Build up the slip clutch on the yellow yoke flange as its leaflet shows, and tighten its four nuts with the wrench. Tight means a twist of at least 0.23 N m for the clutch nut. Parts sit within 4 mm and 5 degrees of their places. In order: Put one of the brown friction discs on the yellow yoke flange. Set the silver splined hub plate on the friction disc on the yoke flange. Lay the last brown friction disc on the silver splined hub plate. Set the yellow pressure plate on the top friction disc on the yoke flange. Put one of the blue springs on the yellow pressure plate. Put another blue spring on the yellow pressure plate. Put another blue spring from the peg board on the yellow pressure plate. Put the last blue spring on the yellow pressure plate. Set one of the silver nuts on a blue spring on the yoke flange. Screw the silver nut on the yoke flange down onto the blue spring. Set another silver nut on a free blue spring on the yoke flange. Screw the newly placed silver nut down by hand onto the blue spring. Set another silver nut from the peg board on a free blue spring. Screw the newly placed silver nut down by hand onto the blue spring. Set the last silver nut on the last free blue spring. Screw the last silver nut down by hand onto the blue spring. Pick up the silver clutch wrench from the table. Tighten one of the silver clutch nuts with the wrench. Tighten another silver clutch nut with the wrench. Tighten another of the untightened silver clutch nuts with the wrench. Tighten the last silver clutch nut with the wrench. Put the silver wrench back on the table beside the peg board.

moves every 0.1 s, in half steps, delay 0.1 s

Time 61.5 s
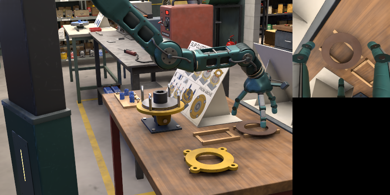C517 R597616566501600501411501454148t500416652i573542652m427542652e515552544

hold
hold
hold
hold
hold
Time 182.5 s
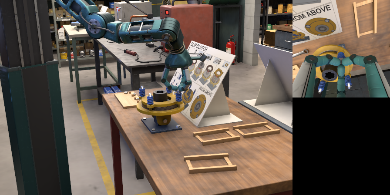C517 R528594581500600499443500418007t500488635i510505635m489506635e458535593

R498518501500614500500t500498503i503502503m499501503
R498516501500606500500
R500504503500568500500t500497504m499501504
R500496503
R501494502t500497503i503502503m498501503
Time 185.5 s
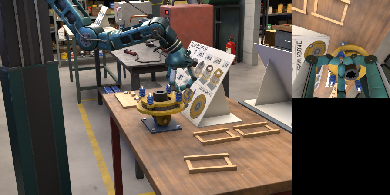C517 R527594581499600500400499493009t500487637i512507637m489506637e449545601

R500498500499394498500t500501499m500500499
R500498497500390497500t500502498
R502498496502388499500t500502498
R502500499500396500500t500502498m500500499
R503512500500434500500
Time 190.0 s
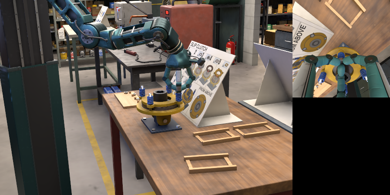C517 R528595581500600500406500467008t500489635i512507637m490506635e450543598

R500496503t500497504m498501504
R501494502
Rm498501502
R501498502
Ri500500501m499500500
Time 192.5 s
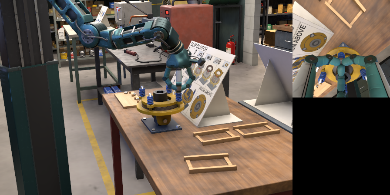C517 R528595581500600500406500467007t500488635i510506635m490506635e450543598

R501494502500518500500t500497503m498501503
R501494502500460500500t500498503
R500496500499414498500
R499496498499392498500t500501499i500500499m500500499
R500498497500390500500
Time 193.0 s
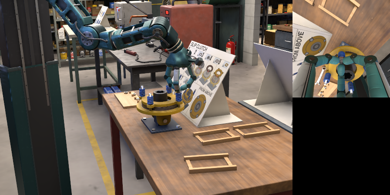C517 R528594581499600500407499463011t500486638i512507638m488507638e450543598

R502498499502390499500
R504500499502396499500
R502512499502436499500
R500522500500486500500
R497520500498542501500
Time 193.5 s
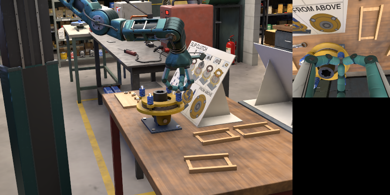C517 R528594581500600500471500404009t500487636i512507637m489507636e462529590

R497518500498588501500
R497518500501610502500
R498518501501614502500t500498503i499499500m499500503
R498518501500614500500
R498514501500606500500t500498504i498499499
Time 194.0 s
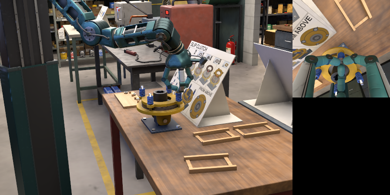C517 R528595581499600500415499448009t500488634i512507637m490506634e452541596

R500504503500568500500t500497504m499501504
R501494502500518500500t500497504m498501504
R501494502500460500500
R501496502499414498500i497498498
R500498500499394498500i499500500m499500500
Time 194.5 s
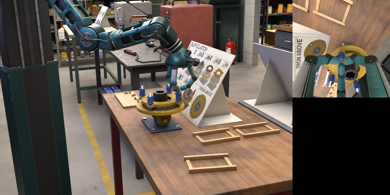C517 R528594581499600500402499482010t500486638i511506636m489506638e449545600

R500498497500390500500t500501499m500500499
R502498496500388500500t500502498i501501501
R503502498502396499500
R503512500502436499500m500500499
R500520500502486499500
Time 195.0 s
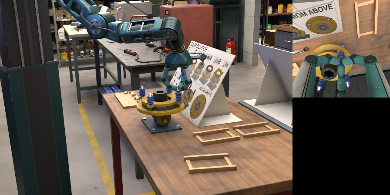C517 R528594581500600499463499407009t500487637i511506637m489506637e461531591

R497520500500542500500
R497520500500588503500t500499501
R497520500500610503500
R498518501501614502500t500498502m499500502
R497518502500614500500t500498503i502501502
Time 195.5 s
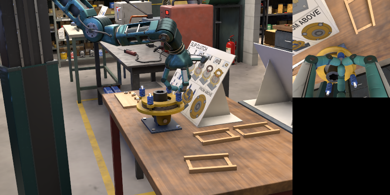C517 R528595581500600500427500431007t500489635i510506635m489506635e455538594

R500516503500606500500t500497503m499501503
R500504503500568500500i503501503
R500492503500518500500t500497504m499501504
R501492502500460500500
R502496499499414498500t500499501m499500500
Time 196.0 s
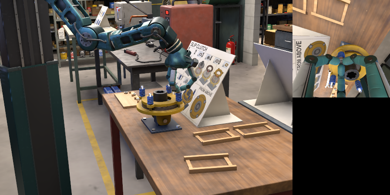C517 R527594581499600500400499493010t500486637i512507637m489507637e449545601

R500498497499394498500t500501498i499500499m500500498
R500498497500388500500
R502498499502388499500
R503502500502396499500
R503512500502436499500
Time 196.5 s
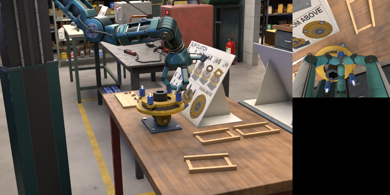C517 R527594581500600500447499416010t500487636i512507637m488507636e458535593

R500522500500486500500
R497518500500544500500m500500501
R497516500498588501500
R497516500501610502500t500501501
R498516501501614502500i499499500m499500504
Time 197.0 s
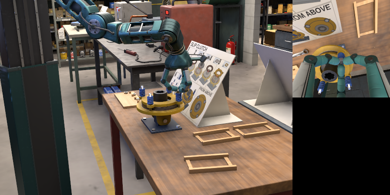C517 R528595581500600499443500418010t500486636i512507637m489506634e458535593

R498516501500614500500
R498514501500606500500t500502501m499501505
R498504501499568498500
R500494503t500502500i498499499
R501494502500506500500m498501504
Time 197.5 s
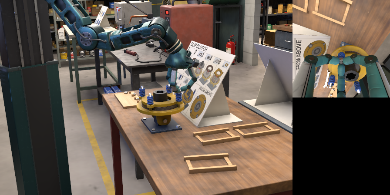C517 R528595581500600500400500494010t500486638i512507637m490506636e449545601

Rt500502498
Rm498501502
R498498501t500500499m498501501
Rt500499500i501500500m498501500
Rm500500498
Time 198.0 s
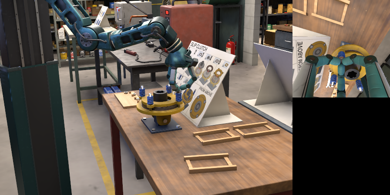C517 R528594581500600500400500496008t500488636i510506636m488507639e448545601

hold
Rm501499498
R499498498500492500500
R499500498500454500500
R500500500500412500500
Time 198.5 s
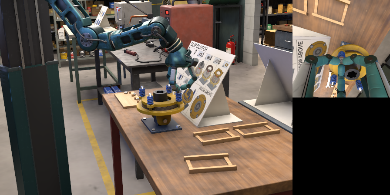C517 R528594581500600500400500494009t500487636i511506636m489507637e448545601

R502500499500394500500
R502500499500390500500
R502500499500388500500
R502500499502396499500
R500510500503436500500
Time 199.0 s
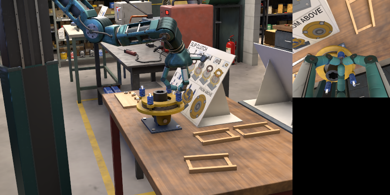C517 R528594581500600499446499416009t500487636i511506636m489506637e458535593

R498522501501484502500
R499520498500542500500
R497518500500590500500
R497518500501610502500
R498518501501614502500t500498503i501501503m499501503
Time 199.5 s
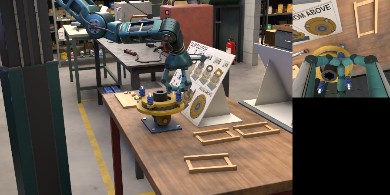C517 R528595581501600500443500418007t500488635i510506635m490506635e458535592

R498518501498614501500
R501514502500606500500
R501504502500568500500t500497503i502501503m498501503
R501494502500518500500t500497504m498501503
R501494502500460500500t500497503i503501503m498501503
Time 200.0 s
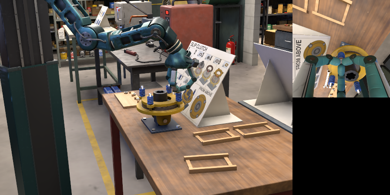C517 R527595581500600500400500494007t500488636i510506636m490506636e449545601

R500496500500414500500i501501501m499501501
R499498498499394498500t500500499i500500499m500500499
R500498497500390497500t500501498
R502498499502388499500t500502498
R503500498500396500500
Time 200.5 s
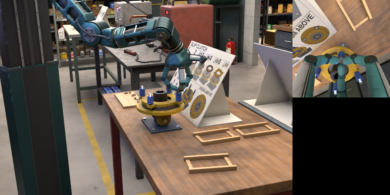C517 R527594581500600499430499429011t500485638i512507637m489507637e454539595

R502512499500436500500
R500522500501484502500
R497520500501542502500
R497518500500590500500
R498518501500610500500
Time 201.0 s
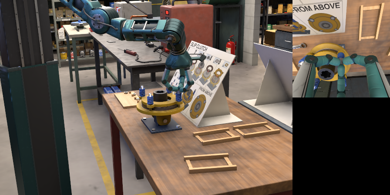C517 R528595581500600500460500408008t500488635i512507637m489506635e461531591

R498518501500612500500t500498503i499499500m499501503
R498516501500614500500
R500514503500606500500t500497504m498501504
R501504502500568500500i499499499
R501492502500518500500t500497504m498501504
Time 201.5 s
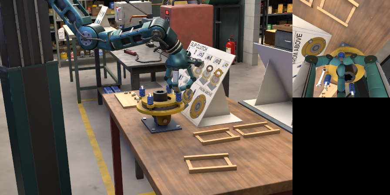C517 R528595581500600500401500485008t500488635i512507637m490506635e449545600

R501492502500460500500t500497504
R503496500500414500500
R502498499500394500500t500501499m500500499
R500498497499390498500t500502497m500500498
R500498497500388497500
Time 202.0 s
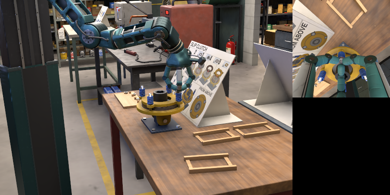C517 R528594581499600500416499445010t500485639i511506636m488507638e452541596

R502502499502396499500
R503512500501436502500
R501522502501484502500
R497520500500542500500i501500501m500500501
R497518500500590500500t500499502
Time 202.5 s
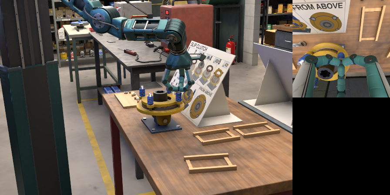C517 R528595581500600500471500404008t500488635i510506635m489507635e463528590

R497518500501610502500
R498518501501614502500t500498503i502501503m499500503
R498518501498614501500
R500514503500606500500t500497504i503502504
R500504503500568500500m499501504
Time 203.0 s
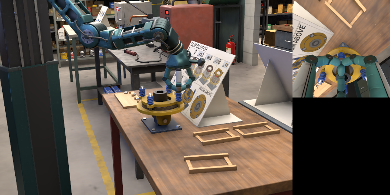C517 R528595581500600500406500467006t500489635i510506635m490506635e450543598

R501494502500518500500t500497504
R500494500500460500500t500497503m498501503
R500498497499414498500m499501501
R499498498499394498500t500499500i499500499m499500499
R502498499500388500500t500501498i499499498
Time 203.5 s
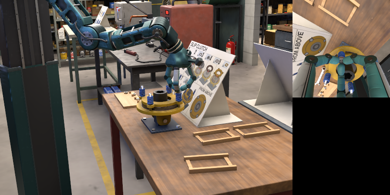C517 R528594581499600500407499463011t500485639i512507638m489506638e450543598

R503500498500388500500t500502497m500500498
R502502499502398499500t500502498
R501512502502436499500
R500520500502484499500
R497520500501540502500
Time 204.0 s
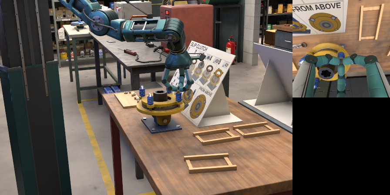C517 R528595581500600500471500404009t500487636i511506636m489506636e462529590

R497518500500584503500t500499502m500500502
R499518498500606503500i501501502
R500518500500614500500
R500518500500614500500t500498503i502501503m499501503
R498516501500608500500t500498504
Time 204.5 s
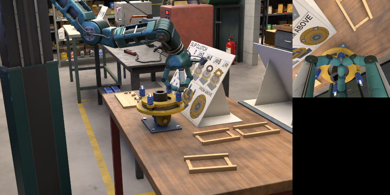C517 R528595581500600500416500446007t500489635i510506635m490506635e452541596

R501506502500572500500t500497504i502501504m498501504
R501496502500530500500
R501494502i502501503
R500496500t500498502
Rm500500499
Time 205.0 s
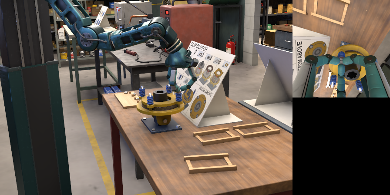C517 R528594581500600500400500496010t500487638i511507638m489507638e448546601

Rt500501499i501501500
Rt500501498i500500499
Ri499500498m500500499
hold
hold
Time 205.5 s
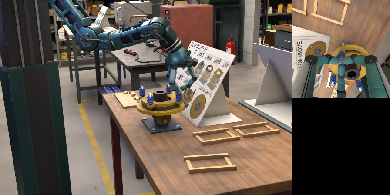C517 R528594581500600500400500496010t500487637i512507638m489507637e448546601

R500500500500456500500
R500500500500412500500
R500500497500394500500t500501500
R500500497500394500500
R502498499502392499500
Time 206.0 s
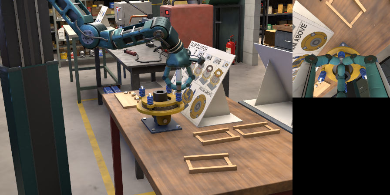C517 R527594581499600499415499447010t500487637i511507637m489507637e452542597

R503500500502400499500
R501512502502438499500
R500522500501484502500
R497520500500534503500
R496520498500572503500t500498501
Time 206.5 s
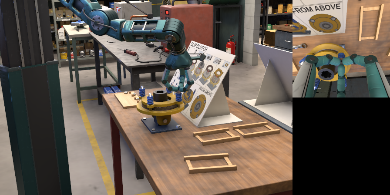C517 R528595581501600500467500406008t500489635i511506636m489507635e462529590

R497518500501590502500t500498502m500500502
R500516500500588500500
R500504500500556500500t500497503i502501503
R498494501m499501503
R501494502t500497503
